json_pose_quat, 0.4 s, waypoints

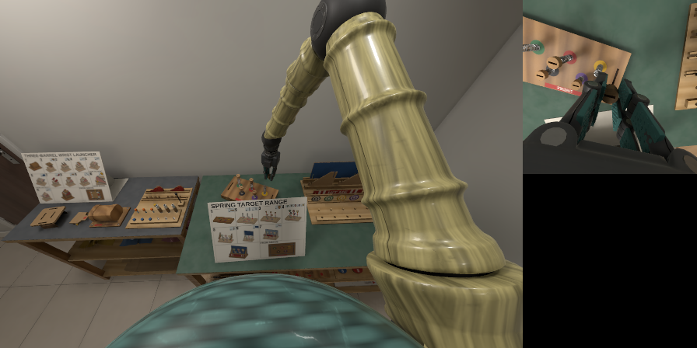R 773 -101 1003, 0 0 -100, -44 -90 1, 19. Base. Camera 131 -5 1664, 70 -5 -71, -8 -100 0
{"arm": {"position": [0.773, -0.101, 1.003], "rotation": [0.002, 0.974, -0.226, -0.001], "gripper": 0.019}, "base": [0.000, 0.000, 0.000]}

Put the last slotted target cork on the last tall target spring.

{"arm": {"position": [0.782, -0.076, 0.951], "rotation": [0.002, 0.969, -0.247, 0.003], "gripper": 0.000}}
